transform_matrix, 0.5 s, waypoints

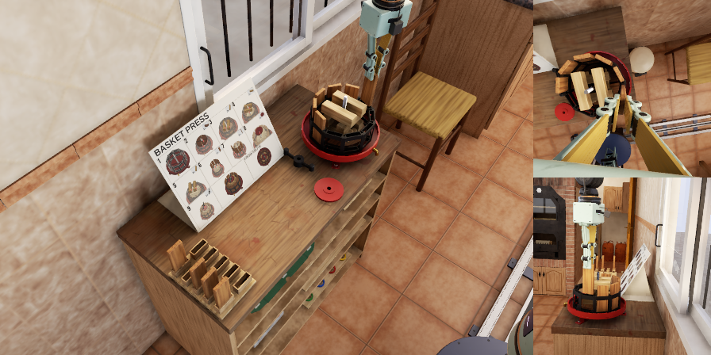R 879 -298 1124, 0 0 -100, -32 -95 0, 11. Camera 375 819 2051, 41 -47 -78, -77 -64 -1
matrix: 0.948 -0.317 0.003 0.879 -0.317 -0.948 0.002 -0.298 0.002 -0.002 -1.000 1.124; gripper: 0.011

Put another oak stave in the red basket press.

matrix: 0.951 -0.308 -0.005 0.880 -0.308 -0.951 -0.004 -0.297 -0.003 0.006 -1.000 1.090; gripper: 0.000
